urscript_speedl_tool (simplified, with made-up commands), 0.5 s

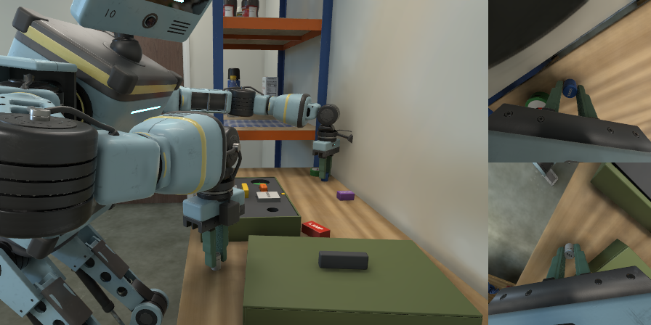R -49 317 574, 0 100 0, 63 -1 77, 17. L 286 316 1159, 1 100 0, -64 1 -77, 27. Base. Camera 341, 0 23 97, 100 -1 0

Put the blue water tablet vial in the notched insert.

right: speedl(in_tool([0.000, 0.000, 0.000, 0.00, 0.00, 0.00]), a=5)
right: rq_move(219)
left: speedl(in_tool([0.003, 0.010, -0.030, 0.00, 0.00, 0.00]), a=5)
left: rq_move(203)
set_base([0.000, 0.000, 0.000])
